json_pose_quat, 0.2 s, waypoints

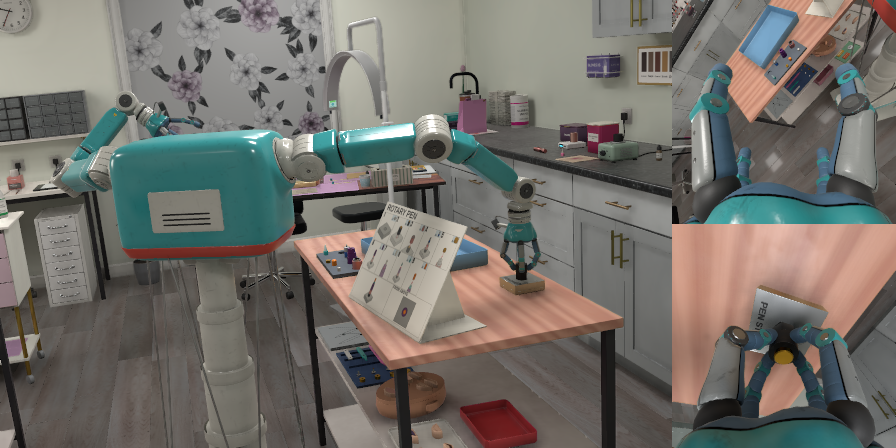R 202 -796 62, 1 -1 -100, 3 -100 1, 24, tips 0 -19 121, 18 0 122, 0 18 122, -19 0 122. L 389 223 433, 9 -76 -64, -96 -23 14, 126, tips 0 73 123, 73 0 123, 0 -73 123, -73 0 123. Base. Camera -1762 -783 658, 95 24 -22, 22 -97 -9
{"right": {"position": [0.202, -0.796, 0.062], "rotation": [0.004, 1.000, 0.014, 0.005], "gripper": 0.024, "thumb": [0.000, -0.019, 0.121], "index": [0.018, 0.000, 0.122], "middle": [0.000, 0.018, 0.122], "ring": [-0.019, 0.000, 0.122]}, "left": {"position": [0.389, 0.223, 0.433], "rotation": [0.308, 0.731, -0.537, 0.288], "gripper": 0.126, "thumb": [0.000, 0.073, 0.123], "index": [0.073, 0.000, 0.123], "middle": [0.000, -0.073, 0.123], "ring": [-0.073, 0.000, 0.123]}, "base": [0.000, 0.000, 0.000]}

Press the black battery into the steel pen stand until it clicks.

{"right": {"position": [0.202, -0.794, 0.061], "rotation": [0.004, 1.000, 0.014, 0.004], "gripper": 0.010, "thumb": [0.000, 0.008, 0.102], "index": [-0.020, 0.000, 0.090], "middle": [0.000, -0.022, 0.088], "ring": [0.020, 0.000, 0.089]}, "left": {"position": [0.390, 0.222, 0.433]}, "base": [-0.001, 0.000, 0.000]}
